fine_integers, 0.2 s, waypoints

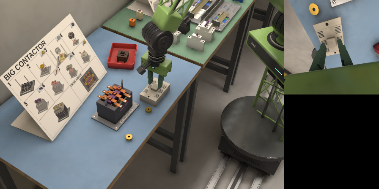R 761 93 59, 0 0 -100, 61 -79 0, 34. Base. Camera 1154 1017 1024, -24 -66 -71, -94 34 1
76060,9336,5927,29707,10204,4,3416,0,0,0

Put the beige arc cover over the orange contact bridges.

75910,9280,5074,29708,10205,-26,3416,-4,-15,3
